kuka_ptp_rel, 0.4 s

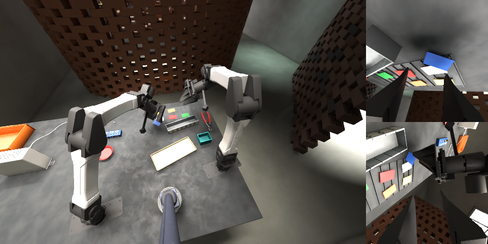R joints -9 9 98 54 31 -4, 403 -207 182, 29 82 -49, -25 56 79, 44. L joints 40 38 73 41 82 -4, 439 -43 51, 28 -42 -87, 74 67 -9, 61. Camera -88 -26 641, 60 -22 -77, -34 -94 0

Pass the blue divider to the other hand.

R: PTP_REL {A1 -5.08, A2 3.57, A3 -2.91, A4 10.20, A5 -8.94, A6 0.27}
L: PTP_REL {A1 0.90, A2 0.79, A3 1.46, A4 -6.36, A5 5.51, A6 -1.86}
